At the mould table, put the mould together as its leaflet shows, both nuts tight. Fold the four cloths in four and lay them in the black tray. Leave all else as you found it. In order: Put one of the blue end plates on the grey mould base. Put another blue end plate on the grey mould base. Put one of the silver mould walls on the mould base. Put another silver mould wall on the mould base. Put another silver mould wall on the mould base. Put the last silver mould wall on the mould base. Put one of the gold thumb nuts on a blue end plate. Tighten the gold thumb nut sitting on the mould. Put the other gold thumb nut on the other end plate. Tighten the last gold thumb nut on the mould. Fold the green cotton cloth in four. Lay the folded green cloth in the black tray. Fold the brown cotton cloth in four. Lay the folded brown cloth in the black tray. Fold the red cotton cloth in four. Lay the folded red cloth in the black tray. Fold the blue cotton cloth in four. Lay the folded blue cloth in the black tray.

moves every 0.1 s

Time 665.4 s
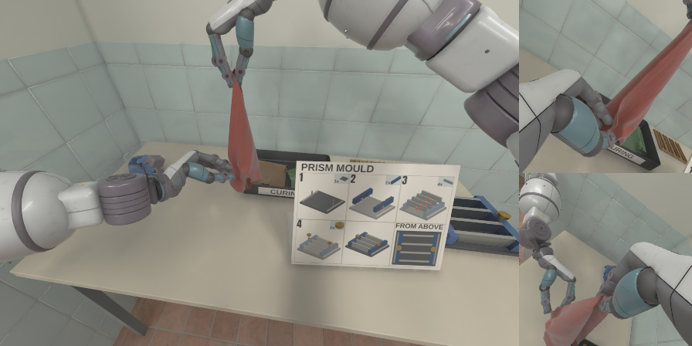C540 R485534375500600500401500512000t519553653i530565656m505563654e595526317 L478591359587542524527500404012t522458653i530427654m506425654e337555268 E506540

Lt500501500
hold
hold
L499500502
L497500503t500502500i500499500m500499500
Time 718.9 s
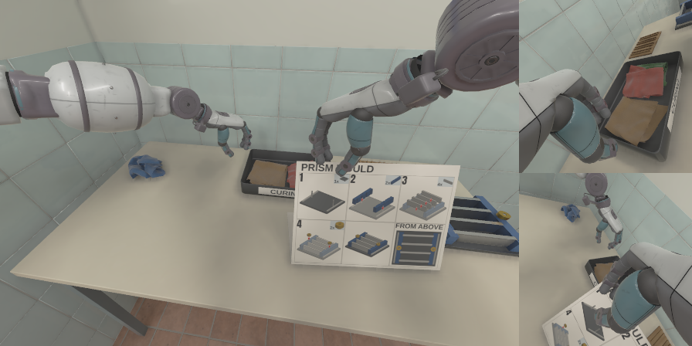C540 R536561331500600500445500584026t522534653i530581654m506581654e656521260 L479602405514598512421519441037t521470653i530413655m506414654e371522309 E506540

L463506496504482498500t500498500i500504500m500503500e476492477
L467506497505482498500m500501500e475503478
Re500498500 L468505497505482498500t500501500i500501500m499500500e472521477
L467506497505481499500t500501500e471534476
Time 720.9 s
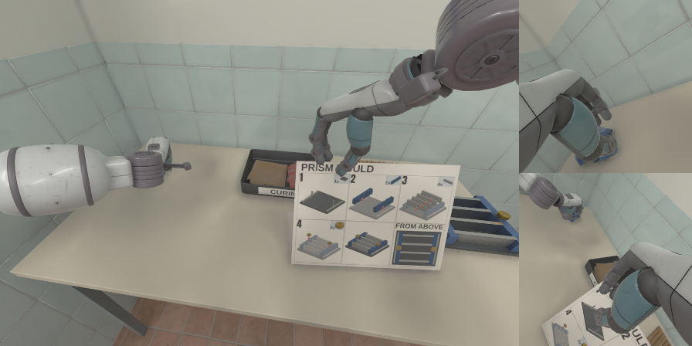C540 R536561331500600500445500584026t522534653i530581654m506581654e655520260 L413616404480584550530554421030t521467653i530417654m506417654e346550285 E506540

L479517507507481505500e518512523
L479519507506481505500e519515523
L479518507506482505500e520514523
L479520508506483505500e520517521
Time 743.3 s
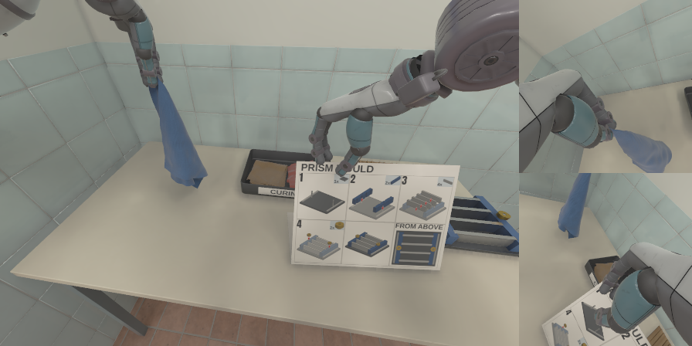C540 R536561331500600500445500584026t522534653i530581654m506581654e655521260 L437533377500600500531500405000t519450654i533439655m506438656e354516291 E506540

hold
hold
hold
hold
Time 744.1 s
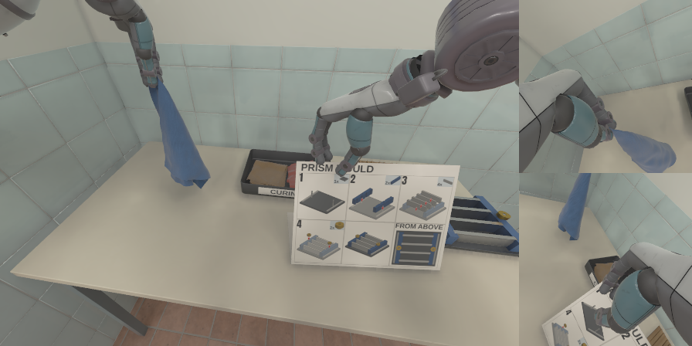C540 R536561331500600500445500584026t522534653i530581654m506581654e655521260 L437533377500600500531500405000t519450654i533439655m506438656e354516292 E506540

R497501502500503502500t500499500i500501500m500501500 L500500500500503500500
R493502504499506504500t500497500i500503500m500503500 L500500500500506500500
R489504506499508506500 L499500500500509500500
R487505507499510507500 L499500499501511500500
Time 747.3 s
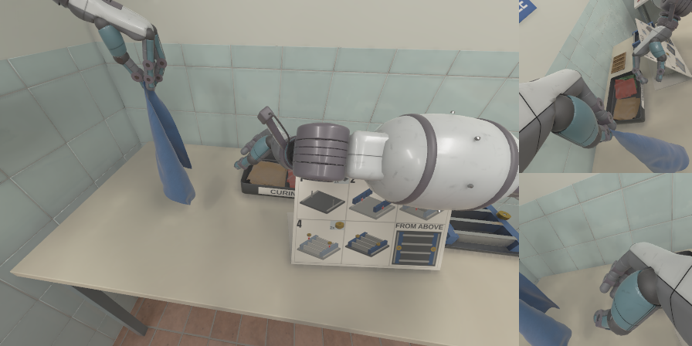C540 R489578358428564525532500595032t521531653i530584654m506584654e633549294 L435535374501599513404505472000t518450653i532441654m506437656e346529284 E506540

R488506508503502507500 L500500500501516502500
R488506508502501507500 L500500499501516502500
R489506508502501506500e493515504 L500501498501516502500
R490506507502501506500e494514503 L499501499501516502500
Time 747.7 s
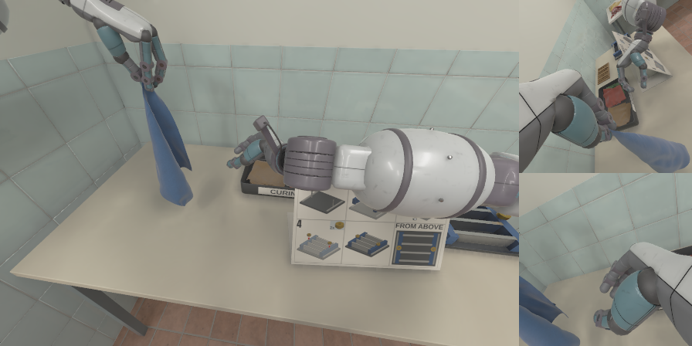C540 R484580361423557528534500594032t521531653i530584654m506584654e629556295 L435535374502599515400503494000t518450653i532441654m506437656e348530287 E506540

R490506507502501505500 L499501499501516503500
R490506507502501505500 L499500499501517503500
R490506507502501505500 L500501499501517503500
R491505506502502505500 L500501500501516503500
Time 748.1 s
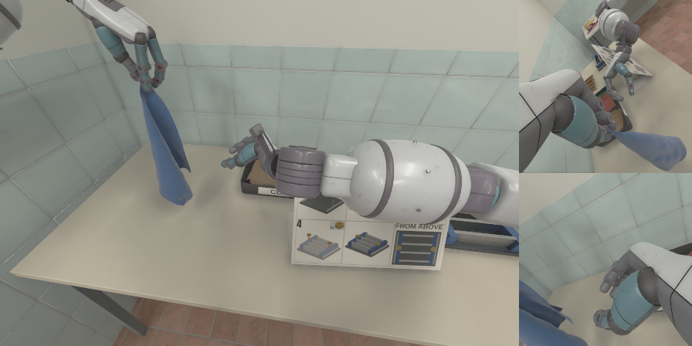C540 R480582364419551530535500594032t521531653i530584654m506584654e626562297 L435536374502599517401499517000t517450653i532441654m506437656e351530292 E506540

R490505506502501505500 L500501500501516503500e510497512
R490505507502501505500 L500500499501516503500
R490505507502501505500 L500500499501516503500
R490505506502501505500e491514503 L500501499501516504500
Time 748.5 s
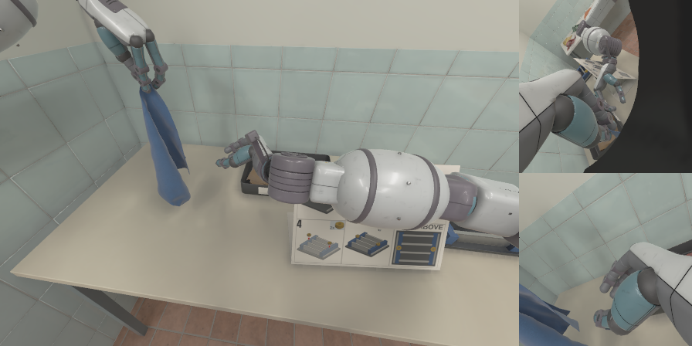C540 R476584367417545532536500593032t521531653i530584654m506584654e623569298 L435536374502598518408495538000t517450653i532442654m506437656e355529296 E506540

R491506507502501505500e491513503 L499501499501516504500
R491506507502501505500 L500500499501516503500e509495509
R491505506502501504500 L500501499501515503500
R491504505502501504500 L499500499501514503500
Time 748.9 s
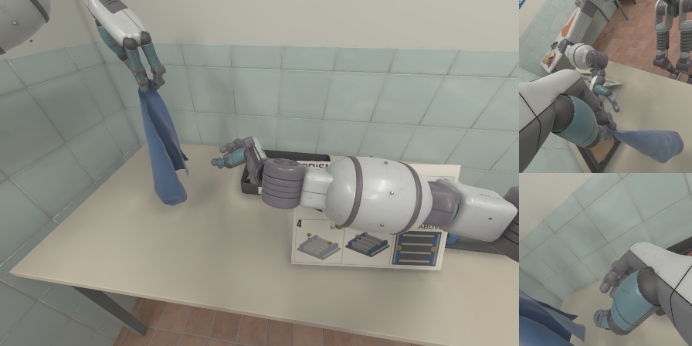C540 R472585369415539535537500593032t521531653i530584654m506584654e619574299 L434536373502598520419490557000t517450653i532442654m506436656e359528300 E506540

R492504505501501504500 L499500499501512502500
R494503504501501503500 L500500500501510502500
R496503503501501502500 L500501500501508502500
R497502503501501502500 L500500500500506502500
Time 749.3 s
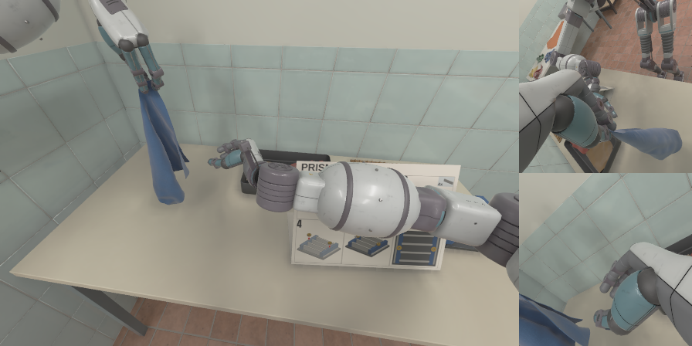C540 R470587371414535536538500592032t521531653i530584654m506584654e617578299 L434536373503598521427488567000t517450653i532442654m506436656e361528302 E506540

R498501502 L500500499500504501500
hold
hold
hold
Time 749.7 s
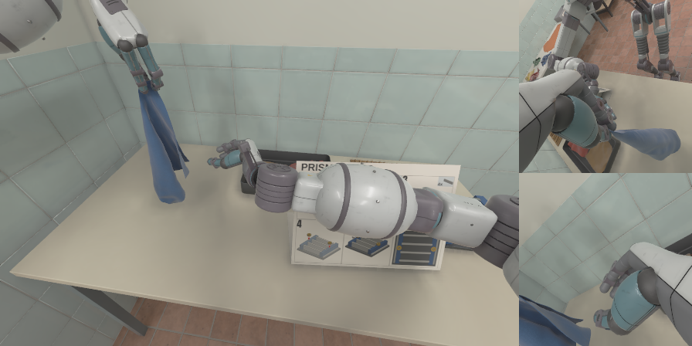C540 R469587371413534536539500592032t521531653i530584654m506584654e616580299 L434536373502598521429487569000t517450653i532442653m506436656e362528303 E506540

hold
hold
hold
hold
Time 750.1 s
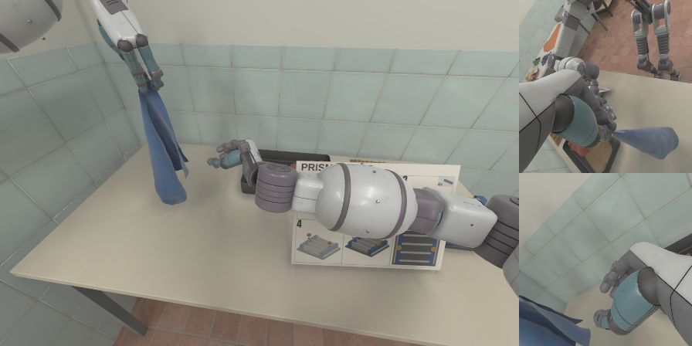C540 R469587371413534536539500592032t521531653i530584654m506584654e616580299 L434536373502598521429487569000t517450653i532442653m506436656e362528303 E506540

hold
hold
hold
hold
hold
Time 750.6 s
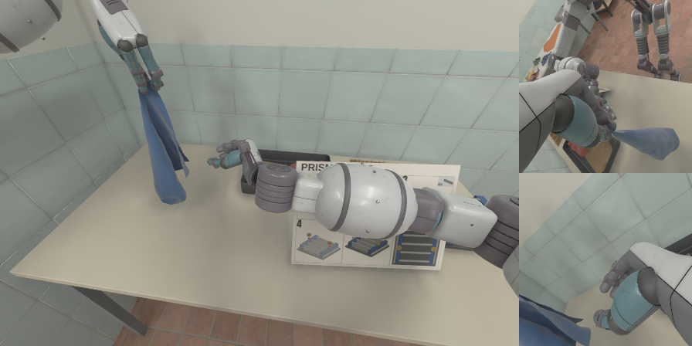C540 R469587371413534536539500592032t521531653i530584654m506584654e616580299 L434536373502598521429487569000t517450653i532442653m506436656e362528303 E506540

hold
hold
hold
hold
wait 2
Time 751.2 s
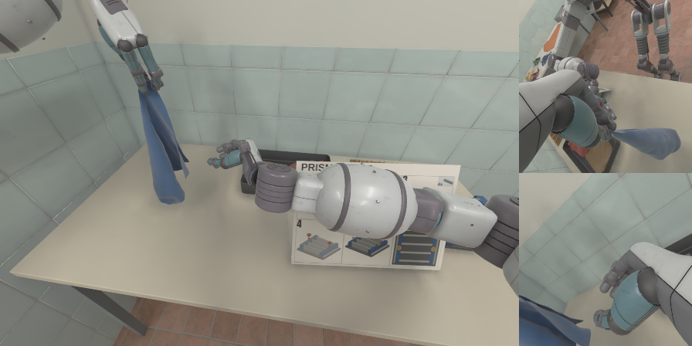C540 R469587371413534536539500592032t521531653i530584654m506584654e616580299 L434536373502598521429487569000t517450653i532442653m506436656e362528303 E506540

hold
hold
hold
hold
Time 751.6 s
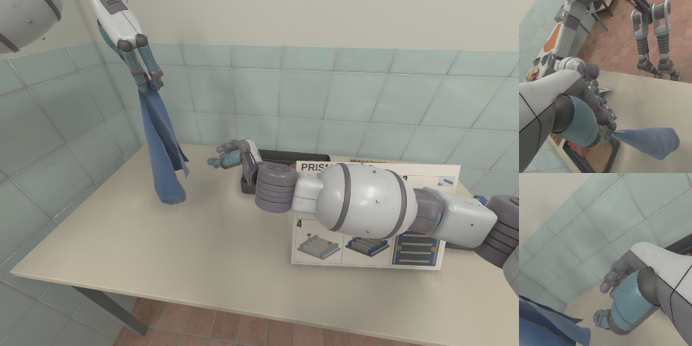C540 R469587371413534536539500592032t521531653i530584654m506584654e616580299 L434536373502598521429487569000t517450653i532442653m506436656e362528303 E506540

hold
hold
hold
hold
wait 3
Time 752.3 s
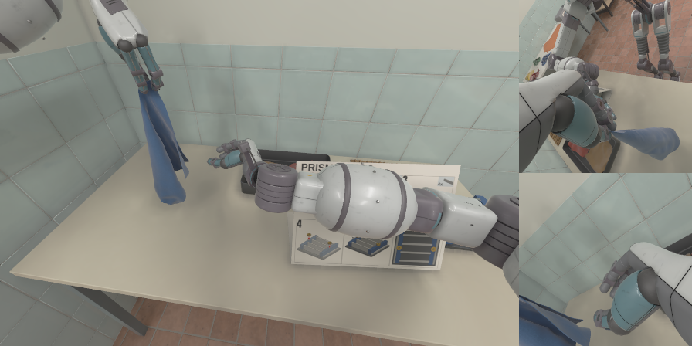C540 R469587371413534536539500592032t521531653i530584654m506584654e616580299 L434536373502598521429487569000t517450653i532442653m506436656e362528303 E506540

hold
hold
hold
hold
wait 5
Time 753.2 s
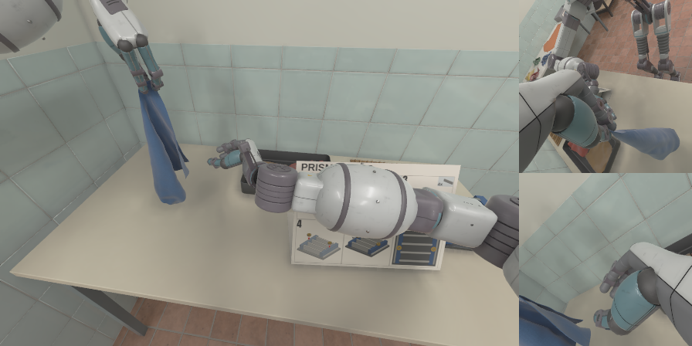C540 R469587371413534536539500592032t521531653i530584654m506584654e616580299 L434536373502598521429487569000t517450653i532442653m506436656e362528303 E506540

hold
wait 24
L500499501500497499500
L500499501500494499500
L500499500499491499500
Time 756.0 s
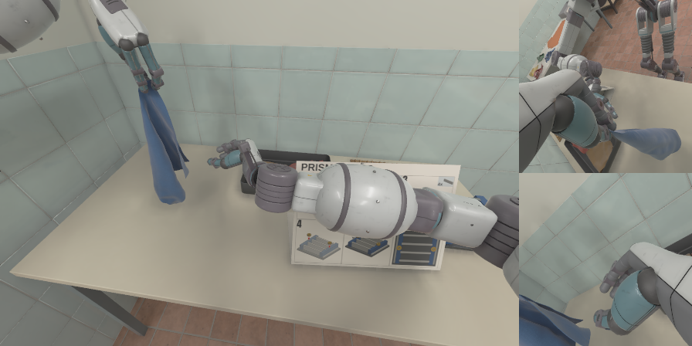C540 R469587371413534536539500592032t521531653i530584654m506584654e616580299 L434536373502598521425488565000t517450653i532442653m506436656e361528302 E506540

L500499500499489498500
L500499500499488497500e492500492
L500499501499487497500
L500498501499486498500
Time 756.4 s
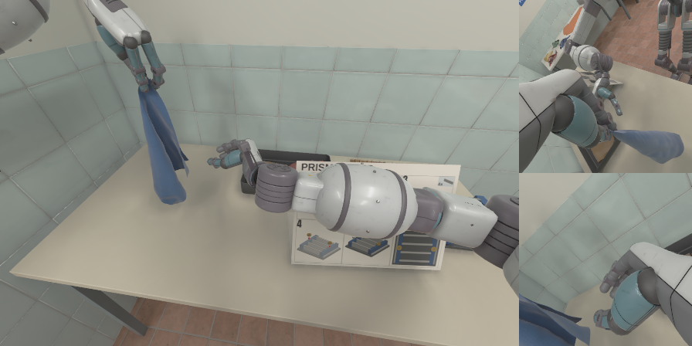C540 R469587371413534536539500592032t521531653i530584654m506584654e616580299 L435535373502598519415491551000t517450653i532442654m506436656e359528300 E506540

L501498501499486498500
L501498500499486497500
L500498500499486497500
L499498501499486497500e490500488
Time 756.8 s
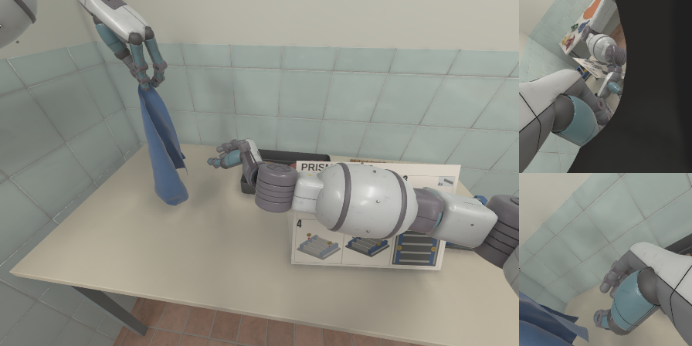C540 R469586371413534536539500592032t521531653i530584654m506584654e616580299 L435535373501598517406495534000t517450653i532442654m506436656e356529296 E506540

L500499501499486497500
L500499501499485497500
L501498500500485497500
L501498500500486497500
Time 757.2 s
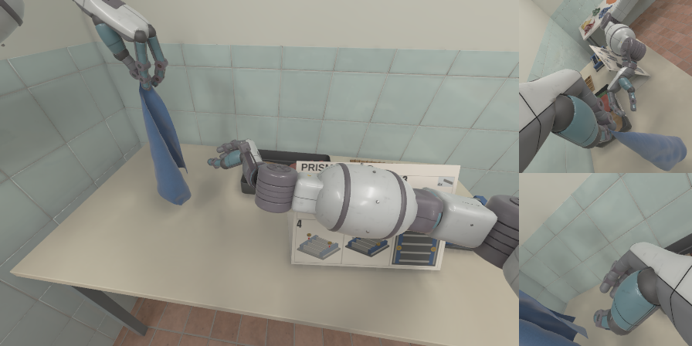C540 R469587371413534536539500592032t521531653i530584654m506584654e616580299 L435534374501599517401499514000t517450653i532442654m506436656e352529292 E506540

L500498501499486497500
L500498501499486498500
L500498501499486498500e493496490
L500499501499487498500
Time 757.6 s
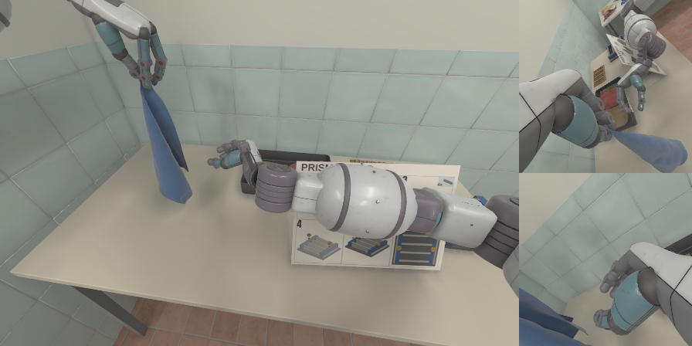C540 R469587372413534536539500592032t521531653i530584654m506584654e616580299 L435534374501599515400502494000t517450653i532442654m506436656e349529289 E506540

L500499500500488497500
L501500500500490498500
L500499500500492498500
L500499500499493498500
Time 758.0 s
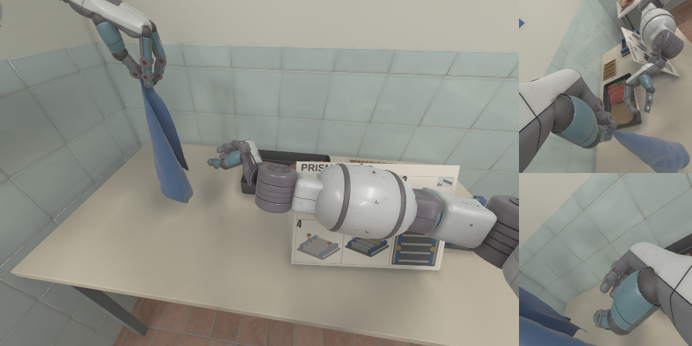C540 R469587372413534536539500592032t521531653i530584654m506584654e616580299 L435534374502599514402504481000t517450653i532442654m506436656e347529286 E506540

L500500501500494499500
hold
L500500500500499500500
hold
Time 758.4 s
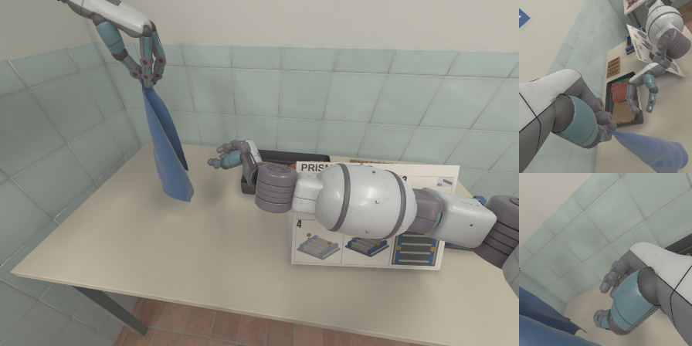C540 R469587372413534536539500592032t521531653i530584654m506584654e616580299 L435534374502599514403505477000t517450653i532442654m506436656e347529285 E506540

L500500500
hold
hold
hold
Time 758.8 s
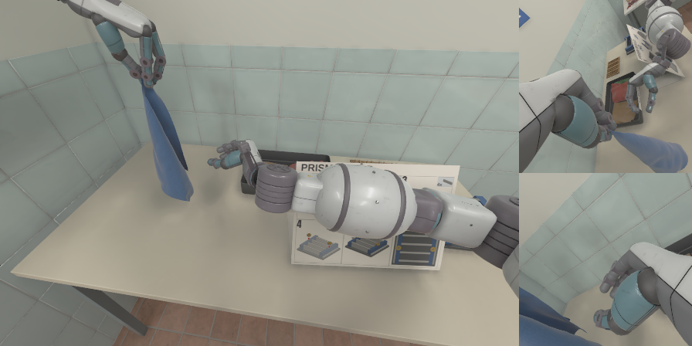C540 R469587372413534536539500592032t521531653i530584654m506584654e616580299 L435534374502599514403505477000t517450653i532442654m506436656e347529285 E506540

hold
hold
hold
hold
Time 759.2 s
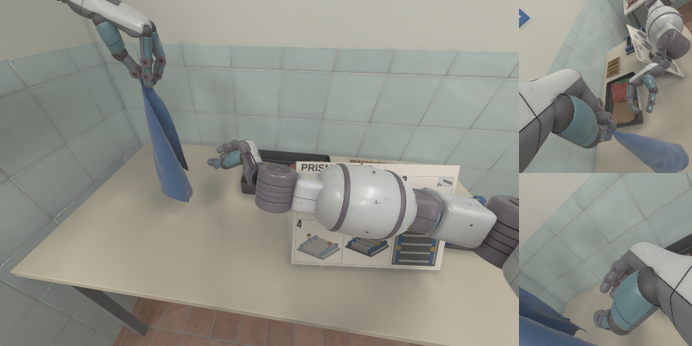C540 R469587372413534536539500592032t521531653i530584654m506584654e616580299 L435534374502599514403505477000t517450653i532442654m506436656e347529285 E506540

hold
hold
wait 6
R499500500t500501500
R495502501t500503500i500497500m500497500
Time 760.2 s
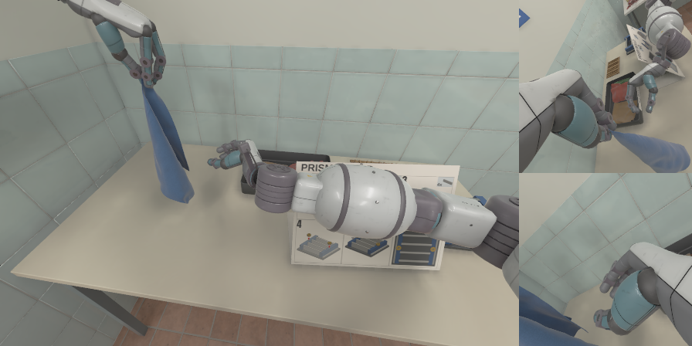C540 R469587372413534536539500592032t521532653i530584654m506584654e616580299 L435534374502599514403505477000t517450653i532442654m506436656e347529285 E506540

R491504501500501500500t500505499i500498500m500499500e489515502
R487507502t500501500i500500501e483525501
R484509503500502500500t500501500i500499500e480524503
R481508504501502500500t500506499i500496499m500498500e477516506
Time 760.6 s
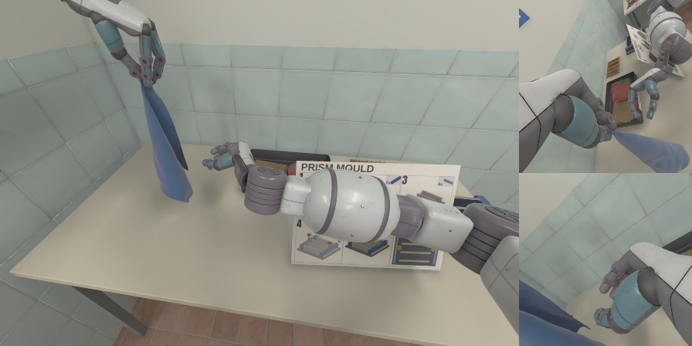C540 R464589373414534538540500591028t521535653i530582655m506583654e610586300 L435533374502599514403505477000t517450653i532442654m506436656e347529285 E506540

R480510504501503500500t500499500i500498499m500499500e476512507
R480510503500503500500t500501500i500498500e477511507
R482509503t500497501i500501501m500499501e479510507
R485507503500502500500e483508505
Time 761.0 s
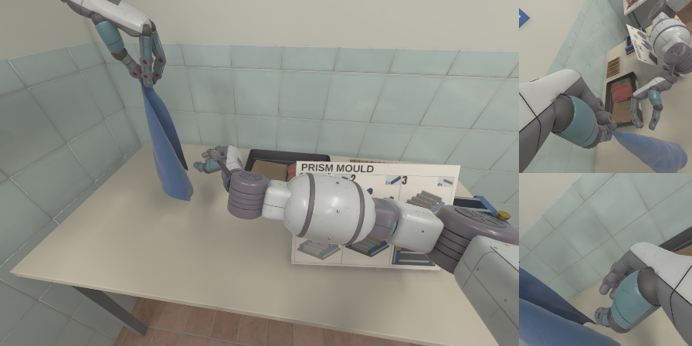C540 R456593374415534540543500590025t521535653i530580655m506582655e602591303 L435533374502599514403505477000t517450653i532442654m506436656e347529285 E506540

R487506502i500501500m500499500e485506504
R490504502e488504503
R492505501500501500500e491505502
Re494503502
